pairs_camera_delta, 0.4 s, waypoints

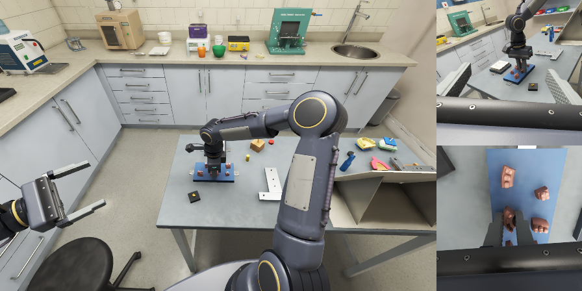R -17 113 755, 0 71 71, -6 -70 71, 17. L -321 97 464, 79 -38 48, 57 75 -35, 110. Base. Camera 643, 0 -71 -70

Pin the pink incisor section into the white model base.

R: position x=+0 y=-28 z=-25 rotation rx=+0.0 ry=+1.8 rz=+1.8 grip=-17 | L: position x=+0 y=+0 z=+0 rotation rx=+0.1 ry=+0.0 rz=+0.0 | base forward=+0 left=+0 turn_left=+0.0
